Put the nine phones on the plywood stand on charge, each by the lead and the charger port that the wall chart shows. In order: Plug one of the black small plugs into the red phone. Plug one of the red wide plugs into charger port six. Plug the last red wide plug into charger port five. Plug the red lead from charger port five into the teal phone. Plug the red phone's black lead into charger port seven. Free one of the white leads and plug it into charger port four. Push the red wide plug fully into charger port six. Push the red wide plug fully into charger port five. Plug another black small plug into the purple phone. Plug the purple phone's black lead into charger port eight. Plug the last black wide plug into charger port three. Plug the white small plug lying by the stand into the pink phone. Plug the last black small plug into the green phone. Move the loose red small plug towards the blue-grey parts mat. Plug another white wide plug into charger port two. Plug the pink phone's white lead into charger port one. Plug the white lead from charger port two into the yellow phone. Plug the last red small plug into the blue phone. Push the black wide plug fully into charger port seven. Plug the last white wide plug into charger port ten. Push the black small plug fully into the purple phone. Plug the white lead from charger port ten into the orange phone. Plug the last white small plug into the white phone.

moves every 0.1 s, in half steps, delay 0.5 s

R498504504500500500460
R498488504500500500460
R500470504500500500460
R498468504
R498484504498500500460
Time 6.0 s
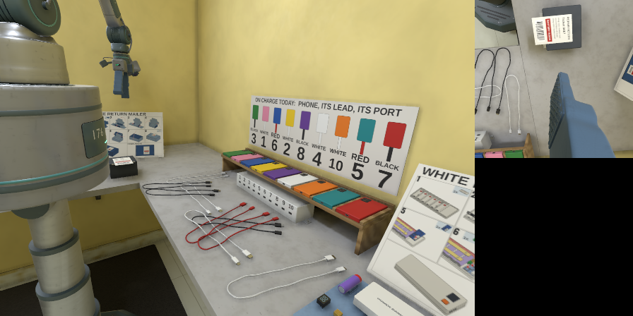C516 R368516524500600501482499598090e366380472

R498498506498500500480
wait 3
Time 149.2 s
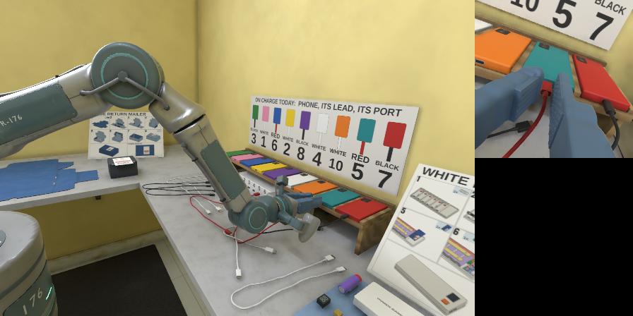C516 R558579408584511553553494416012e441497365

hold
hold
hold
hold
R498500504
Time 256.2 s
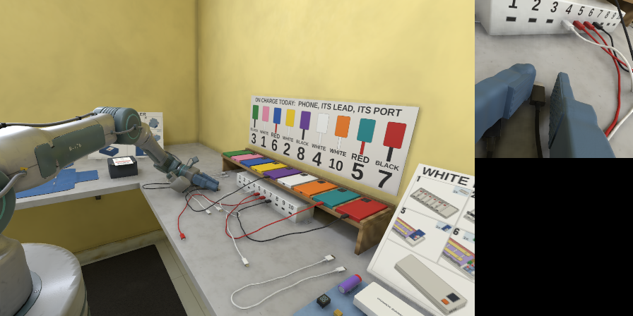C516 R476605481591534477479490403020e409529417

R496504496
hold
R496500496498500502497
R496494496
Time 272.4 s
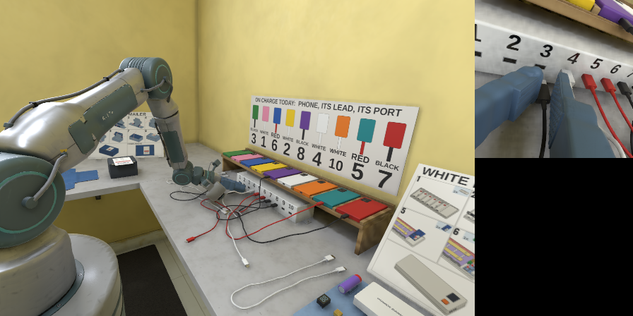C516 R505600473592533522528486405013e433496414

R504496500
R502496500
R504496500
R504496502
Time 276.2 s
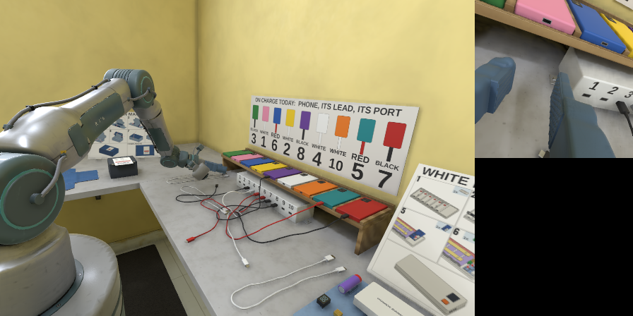C516 R483592508589532532537487408040e419504420

hold
R498496496
R504500500500500500476
R531514519500502500500
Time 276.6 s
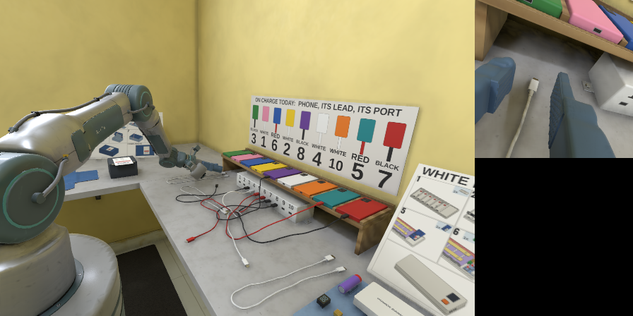C516 R479597519588532536542487410040e417514423

R556526536500504500500
R547530528
R518520511
R496508500
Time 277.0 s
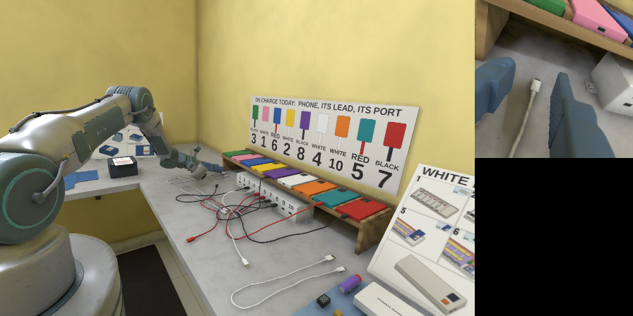C516 R479597520587532536542487410040e417515424

R496506498
R500506498
R500506498
hold
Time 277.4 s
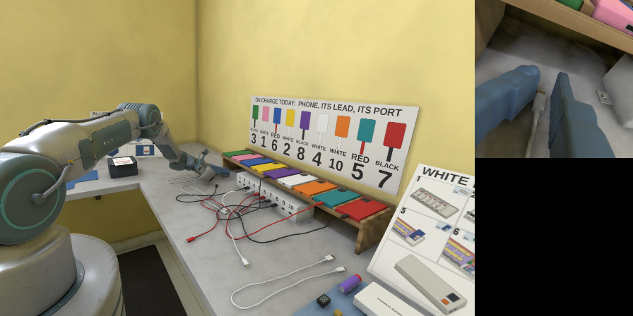C516 R488603526588532534540487409016e421526425

hold
R498504498500500500497
R498506498500500500494
hold
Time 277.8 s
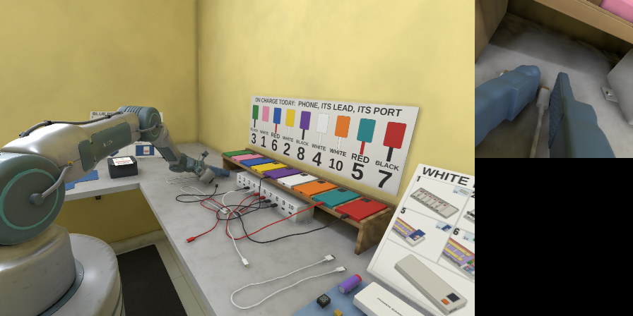C516 R487604526588532535540487409016e421529426

R500504496498500500497
R500498496
R500490494
R500480494
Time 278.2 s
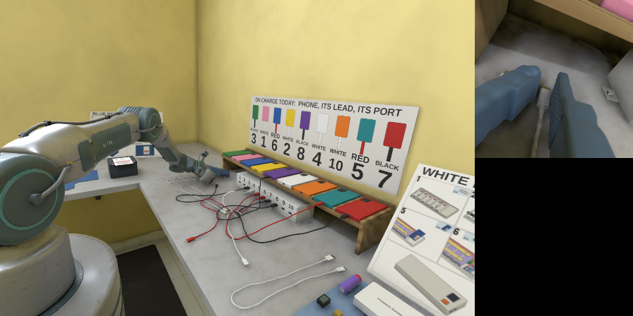C516 R487605526588532535540488409012e421529426

R498470496
R498476498
hold
hold
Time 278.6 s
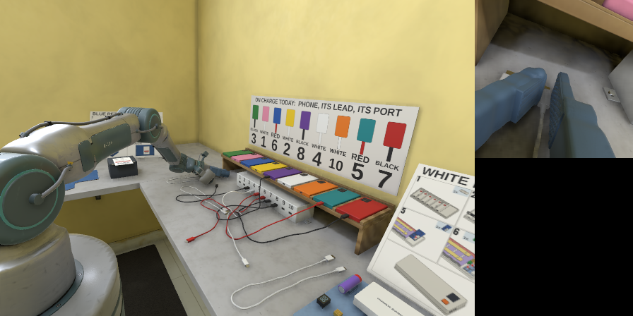C516 R487605526588532535540488409010e421530426

R498496498500502500500
hold
hold
hold
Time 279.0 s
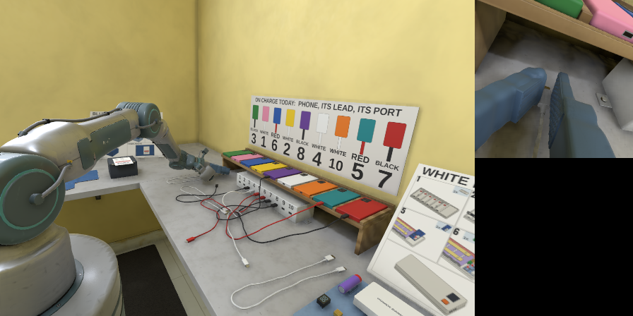C516 R487601526588532535541487409010e421526425

R473488481500498500500
R445478466500494500500
R430458457502492498500
R438446459500492498500
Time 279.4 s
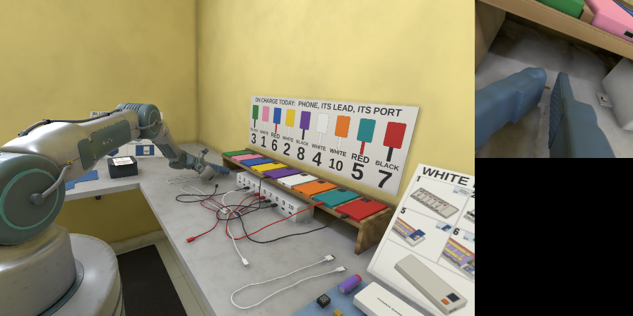C516 R487601526588532534540487409010e421527425

R461428474500490498500
R490414494500490498500
R520420511500492498500
R537436522500494498500
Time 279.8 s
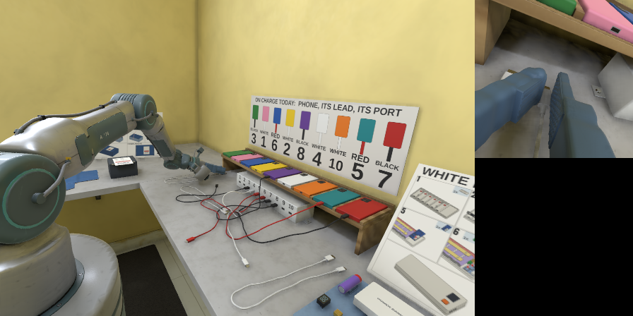C516 R480599522587532537542487410010e418520425

R543462524500496498500
R535480520500496500500
R520494511
hold
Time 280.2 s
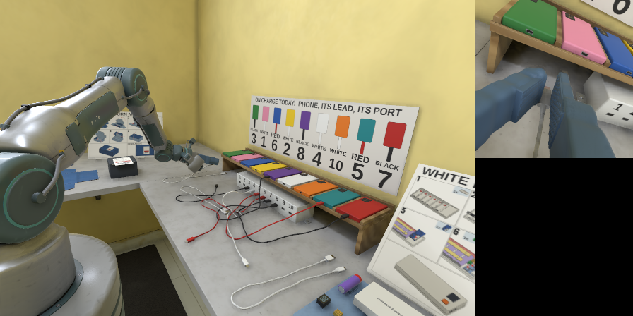C516 R474584518585530543549487414010e415503420

hold
hold
R516494503510500492500
R534492507519498487500
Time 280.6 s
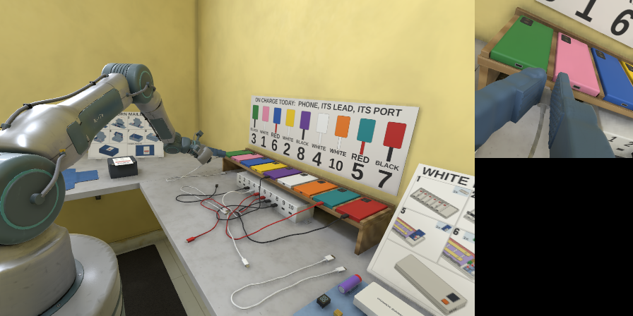C516 R482578523584530546551486415010e419500418

R546494510523498483500
R546490510525496483500
R544488508525496483500
R540488506523498483500
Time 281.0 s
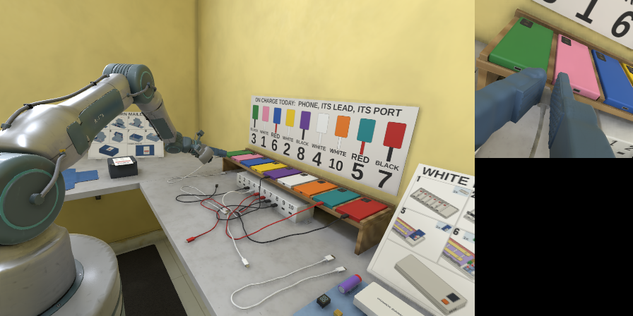C516 R483577524584529546551487415010e420500418

R526496503515500489500
R508504500
R498502498
R498506498
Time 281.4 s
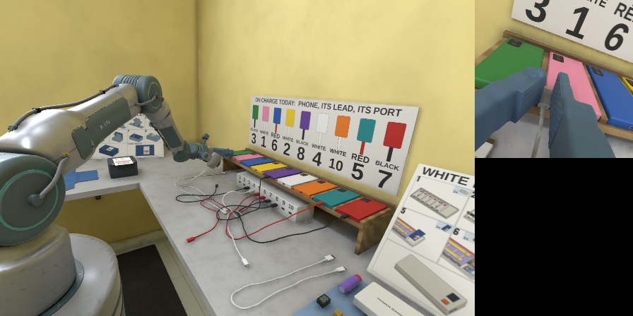C516 R492577526585512551552495415010e424507420

hold
hold
R498506496498500500495
hold
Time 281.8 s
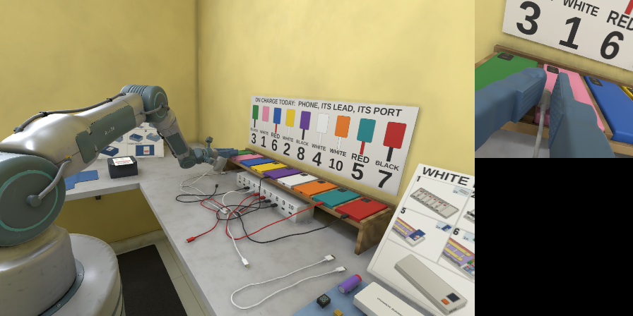C516 R497576527586502552552499414010e428514422

R498506494498500502505
hold
R500512490498500502510
hold
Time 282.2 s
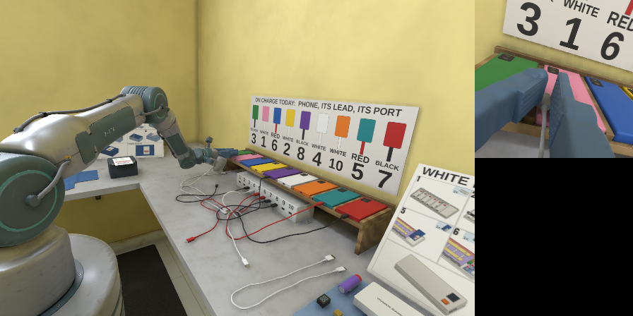C516 R497576528586502552552499414008e428514422

hold
hold
R498496498500500500500
hold
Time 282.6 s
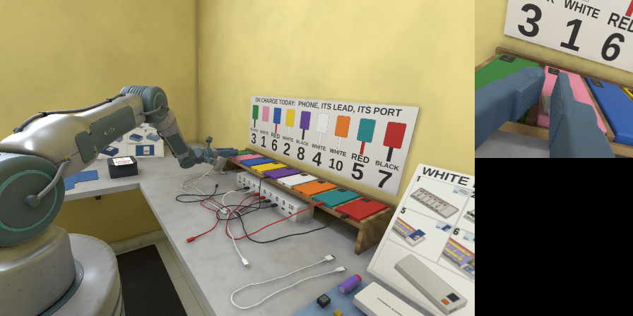C516 R496576528585502552552500415013e428514422

hold
hold
hold
R498504494
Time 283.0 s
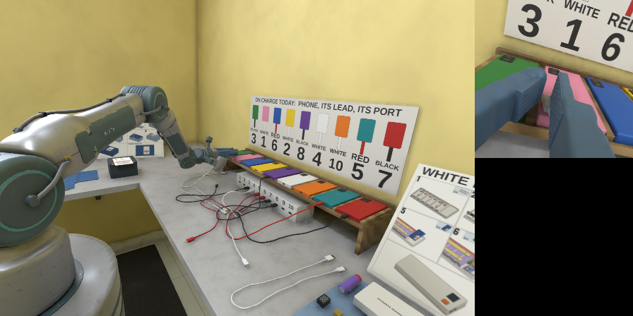C516 R497576528585502552552500415010e428514422

R500510492498502502500
R500510492
hold
hold
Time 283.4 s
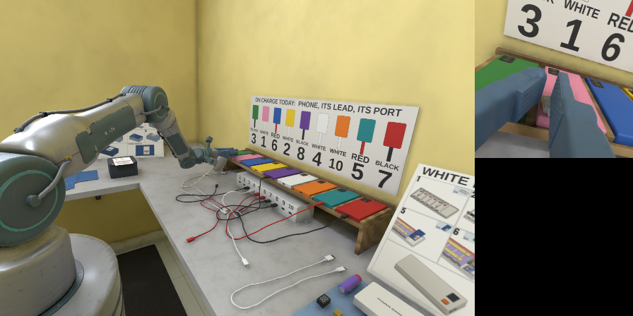C516 R497576528585502552552500415010e428514422

R498506494
R498502494
R498500494
hold
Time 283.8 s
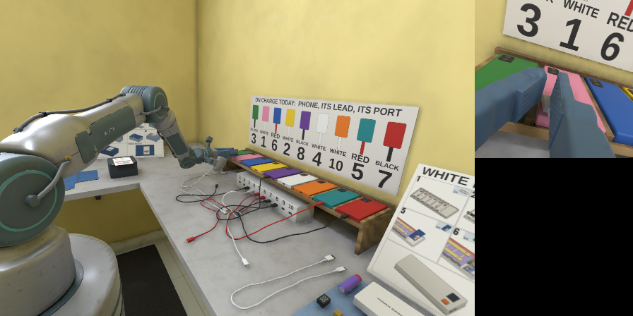C516 R497576528585502552552500415010e428514422

R496502492
R496504492
R498508494
R500512496
R500512496
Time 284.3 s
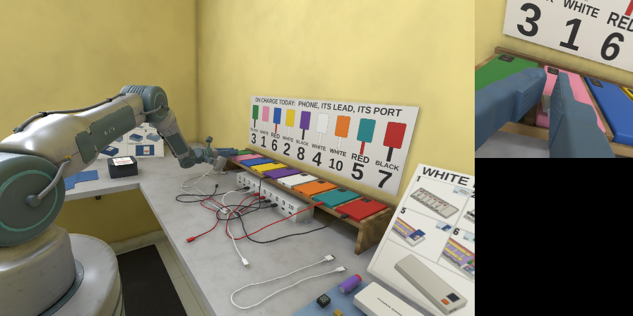C516 R497576528585502552552500414010e428514422

hold
hold
R500506496
R500502496
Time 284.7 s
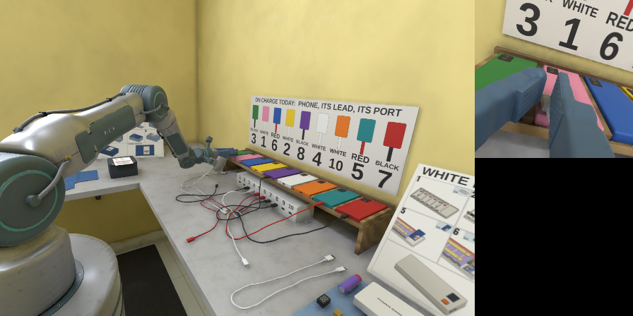C516 R497576527586502552552500414010e428514422

R500500496
hold
R498502496
R496504496
R498508496
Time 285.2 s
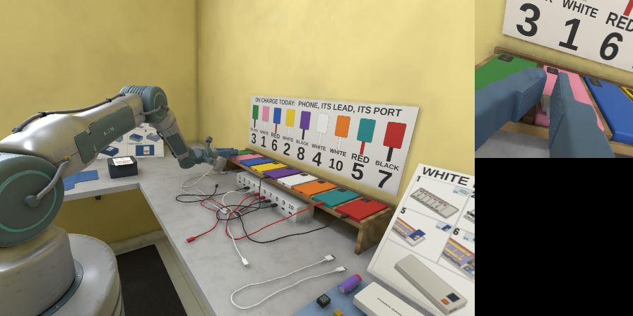C516 R497576527586502552552500414010e428514422

R500512496
hold
hold
R500506496
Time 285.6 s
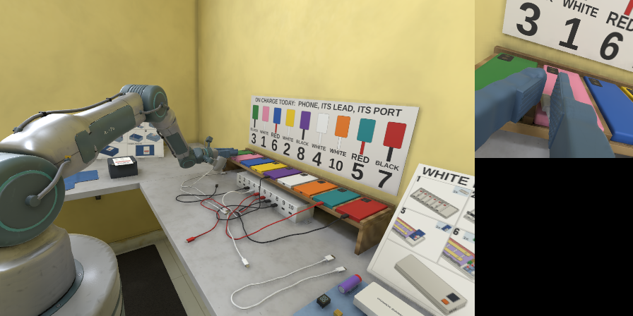C516 R497576527586502552552499414010e428514422

R500502496
R500500496
hold
R498502496
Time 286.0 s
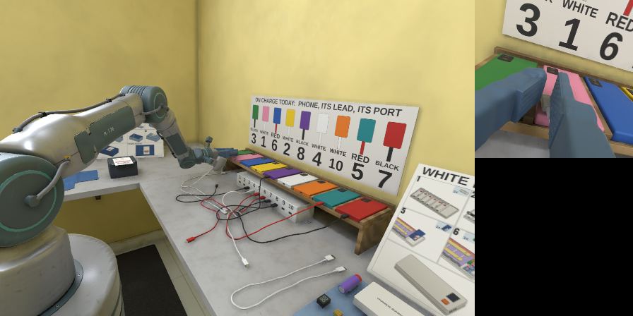C516 R497576527586502552552500414010e428514422

R496504496
R498508496
R500512496
hold
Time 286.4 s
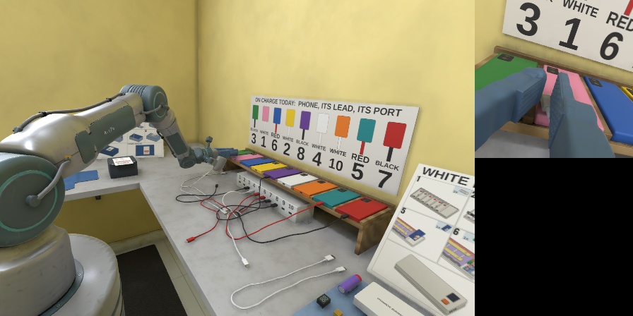C516 R497576527586502552552499414010e428514422

hold
R500506496
R500502496498500502503
R500500496
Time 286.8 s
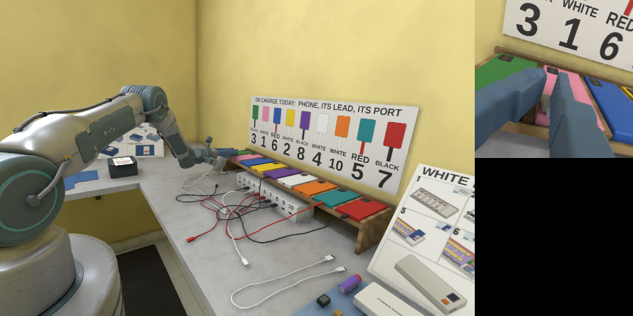C516 R497576527586502552552500414010e428514422

hold
R498502496
R496504496
R498508496
R500512496
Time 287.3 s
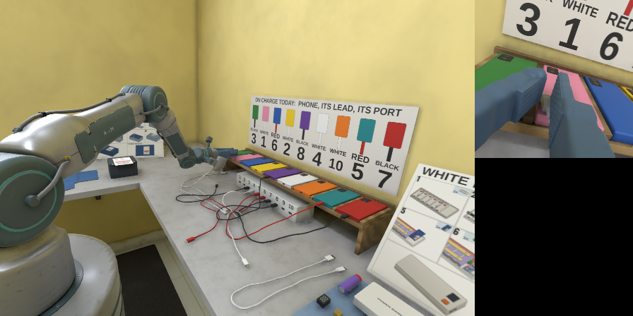C516 R497576527586502552552499414010e428514422

hold
hold
R496516494
R494518494
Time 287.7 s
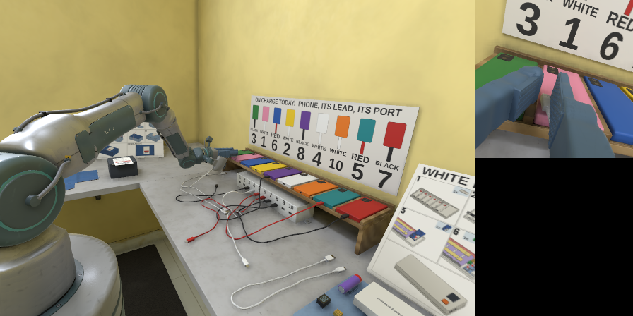C516 R497576527586502552552499414013e428514422

R492518492
hold
hold
R496518494
R498518496496500502493
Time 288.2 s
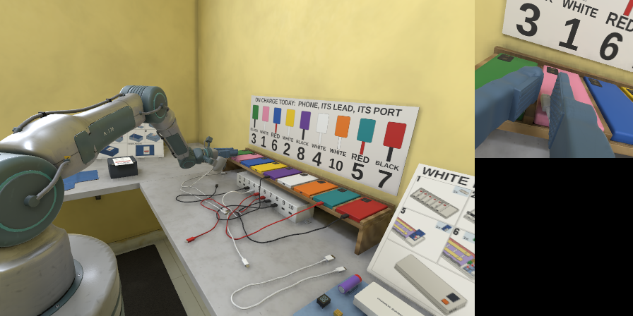C516 R497576527586502552552500414013e428514422

R500514496
R500508496
R500504496
R496500492
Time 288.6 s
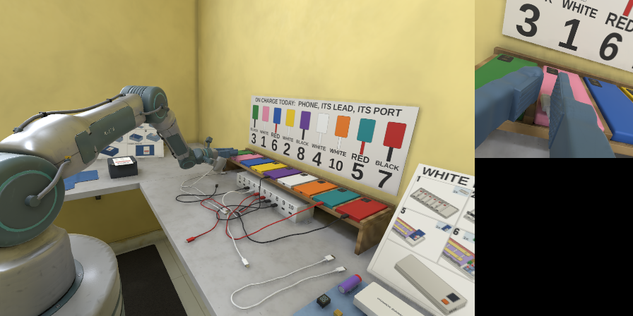C516 R497576527586501552552500414013e428514422

R485500471498500504500
R470502451498500506500
R464508442496500508500
R470516449496500508500
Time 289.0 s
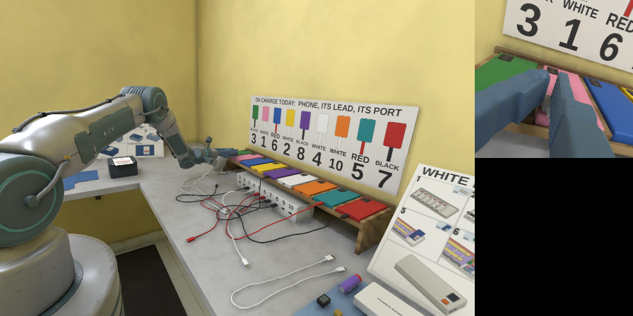C516 R497576527586502552552499414003e428514422

R481518465496500506500
R493518478
R499510488
R498502494
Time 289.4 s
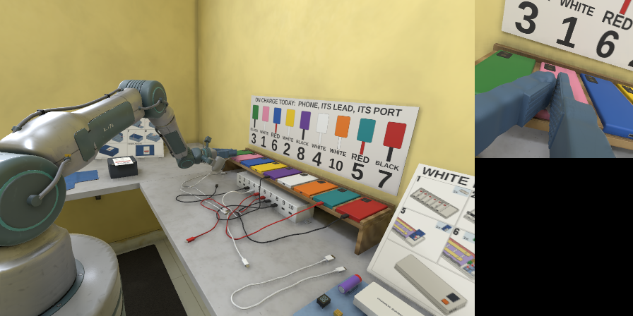C516 R494576523585504552552499415001e427509420

hold
hold
hold
hold
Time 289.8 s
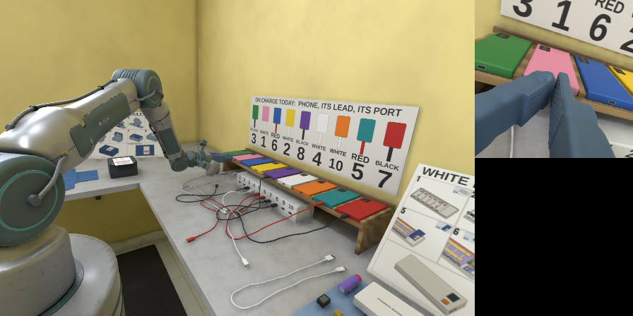C516 R490580516585509552552499415002e425504419

hold
hold
hold
R496500498500500500538
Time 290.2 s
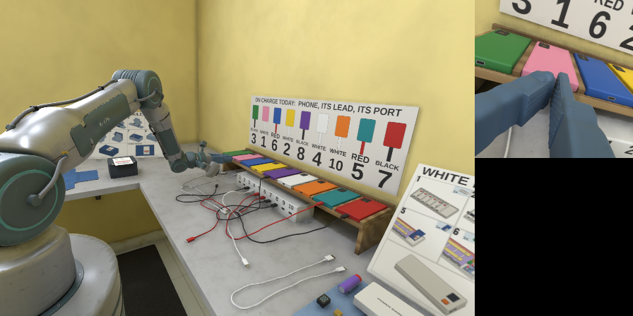C516 R490581515585509552552499415002e425504419

R476520495494496504500
R454544492488490507500
R456564500484486511500
R475574513480484511500
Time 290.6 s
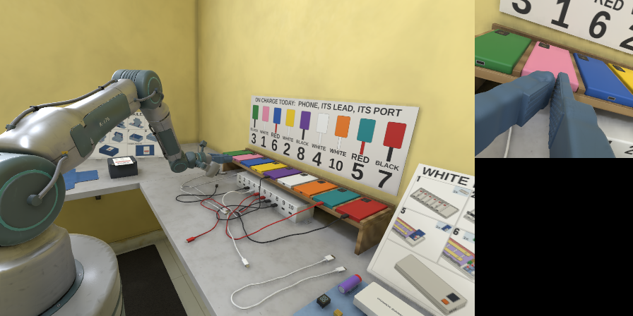C516 R490581515585509552552499415002e425504419

R513556533478484511500
R542530544480484511500
R552506544486488507500
R541500534490492506500
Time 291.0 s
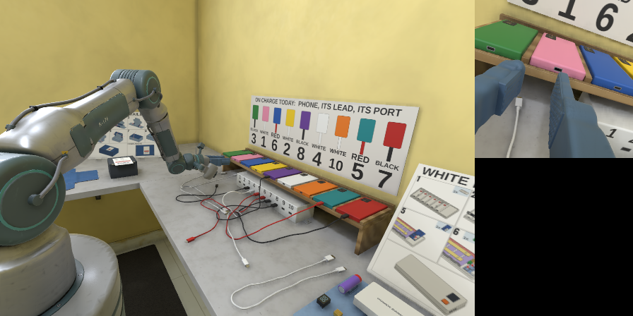C516 R486585515583513554555496417040e423504419

R521496521
hold
hold
hold
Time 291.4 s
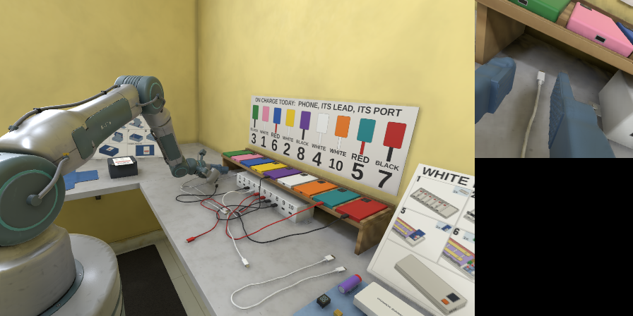C516 R487597521575527560564489424040e427508420

hold
R523510519500498500476
R542524538
R537530530
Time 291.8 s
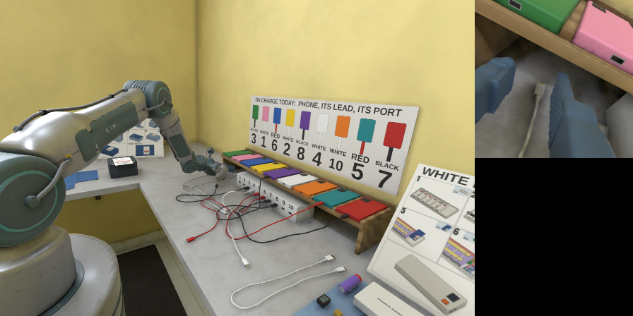C516 R492598526573532561567487427040e431510420

R512518511
R496508500
R496506498
R498506498
R500504498
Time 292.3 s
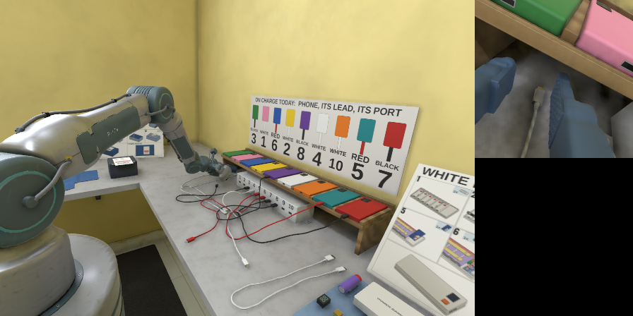C516 R497600530572532561567487427035e433516421

R500502498
hold
hold
R498504498
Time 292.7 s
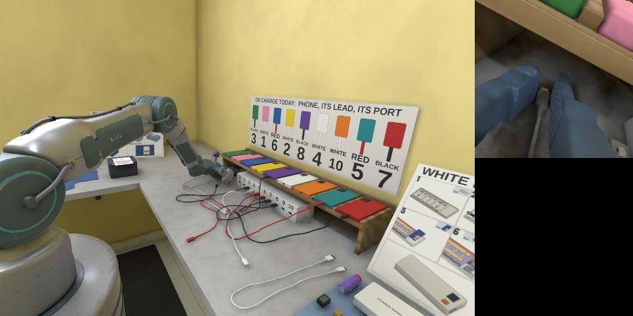C516 R498604532572532561568487427016e434521422

R498506498498502498494
hold
R498506498
hold
hold
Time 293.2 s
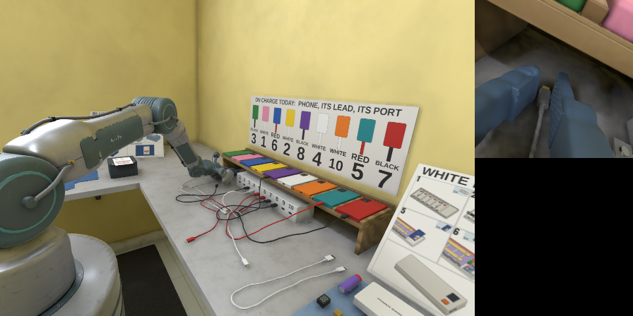C516 R498604532572532562568488427015e434522422

R500498496
R500490496
R500480496500500500500
R498470496
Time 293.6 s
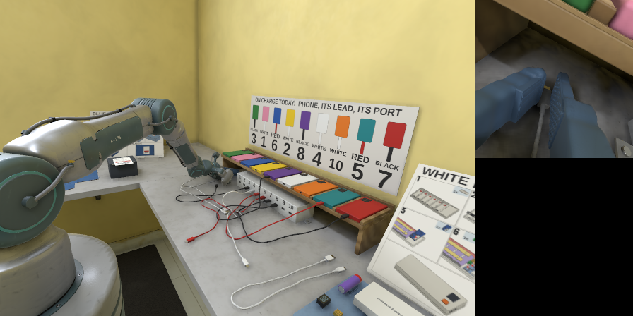C516 R498605533573532561567487427010e434523422

R498476496
hold
hold
R471490481500502500500
R442484463500504500500
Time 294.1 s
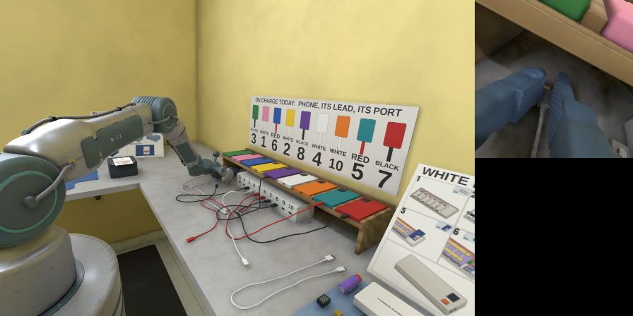C516 R498603532573532561567487427010e434521422

R418478450502508500500
R418480446502510500500
R418472448502512498500
R426460453502512498500
